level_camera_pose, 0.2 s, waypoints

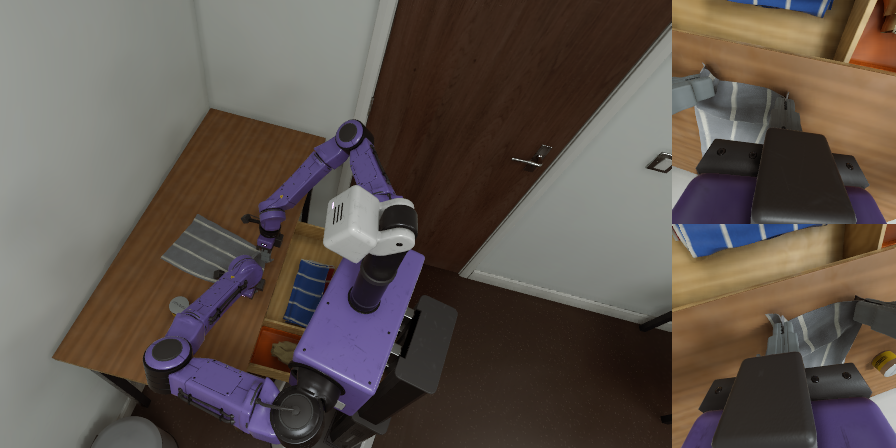R -73 1214 680, -8 97 -21, -24 -23 -94, 3. L -105 1214 561, 4 97 22, -25 22 -94, 2. Base. Camera 1365, 11 82 56, 99 -14 0
R482804420492597479476477406003 L474804390504597522475522406002 B500500500

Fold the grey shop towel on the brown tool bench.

R485806419494598479476478405001 L477806389505597522475522406000
